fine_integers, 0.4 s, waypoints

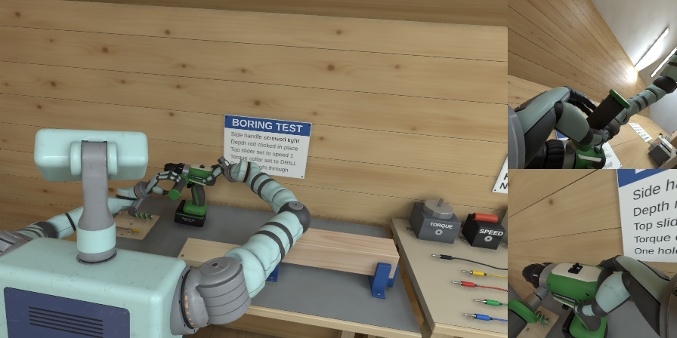R 688 -22 219, -9 85 -52, 99 11 1, 53, tips 13 9 104, 18 75 105, 4 75 105. L 576 48 226, 12 -98 -16, 1 16 -99, 37, tips 13 -14 104, 18 -64 105, 3 -64 105. Base. Camera -346 -344 776, 89 12 -43, 16 -99 5
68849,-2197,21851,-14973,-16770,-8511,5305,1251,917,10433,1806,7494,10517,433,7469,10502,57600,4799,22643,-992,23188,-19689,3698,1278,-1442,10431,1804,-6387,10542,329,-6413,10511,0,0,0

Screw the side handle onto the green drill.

68725,-2388,21414,-14960,-16793,-8336,3782,1046,4407,9438,1674,4721,10129,472,5806,10229,57537,4567,22730,-947,23938,-18760,2654,1284,-2162,10434,1707,-6096,10551,330,-6209,10521,4,-16,-4
